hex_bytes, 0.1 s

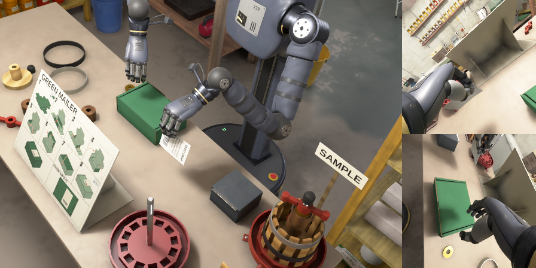R -116 976 1201, -3 99 13, 6 13 -99, 51, tips 15 14 124, 21 80 125, 4 79 125, -12 81 122, -27 82 109. L -10 954 910, -28 94 -18, 78 34 53, 0, tips 15 -42 123, 21 -53 126, 5 -53 125, -13 -51 121, -27 -51 110. Base. Camera 1140, 7 73 68, 100 -10 0

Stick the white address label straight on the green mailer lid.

80080080080080080077680080080080080080080080080080080080080080080089181F7F983B86E8C9FFF800800800800800800800800800800800800800800800800800800
